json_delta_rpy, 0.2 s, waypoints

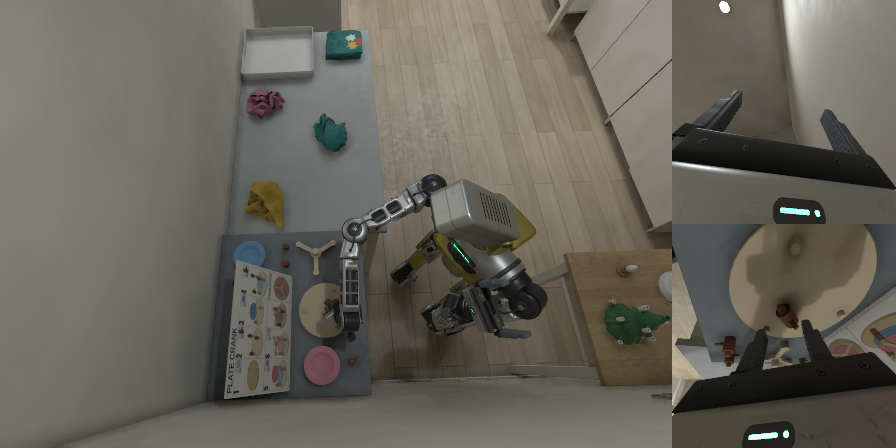R 526 -123 933, 2 -46 -89, 100 5 0, 48. L 223 179 1440, -19 31 93, 19 94 -28, 110. Base. Camera 597 63 2233, -19 -32 -93, -83 55 -3

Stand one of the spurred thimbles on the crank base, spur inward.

{"right": {"position": {"x": 0.0, "y": 2.3, "z": 1.6}, "rotation": {"roll": -3.9, "pitch": -0.4, "yaw": 8.5}}, "left": {"position": {"x": -0.3, "y": -0.2, "z": 0.3}}, "base": {"forward": -0.1, "left": 0.0, "turn_left": 0.0}}
